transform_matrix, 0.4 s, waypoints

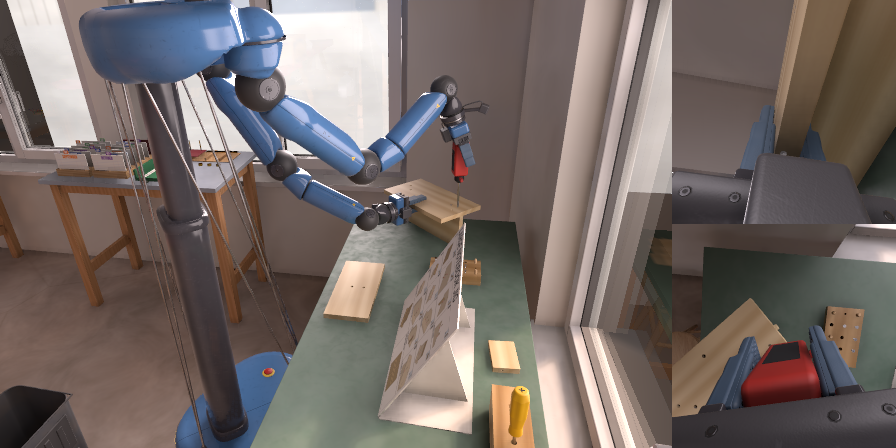R 686 -221 1129, 32 -14 -94, -42 -91 0, 46. L 648 -52 933, 100 8 -1, -1 -1 -100, 19. Base. Camera -265 -1304 1648, 38 81 -46, 89 -45 -6
right matrix: 0.849 -0.423 0.316 0.686 -0.398 -0.906 -0.144 -0.221 0.347 -0.003 -0.938 1.129; gripper: 0.046
left matrix: 0.079 -0.012 0.997 0.648 -0.997 -0.006 0.079 -0.052 0.005 -1.000 -0.012 0.933; gripper: 0.019
base: 0.000 0.000 0.000

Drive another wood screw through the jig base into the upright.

right matrix: 0.715 -0.648 0.263 0.645 -0.608 -0.762 -0.225 -0.304 0.346 0.001 -0.938 1.100; gripper: 0.036
left matrix: 0.079 -0.006 0.997 0.647 -0.997 -0.023 0.079 -0.052 0.022 -1.000 -0.008 0.934; gripper: 0.000
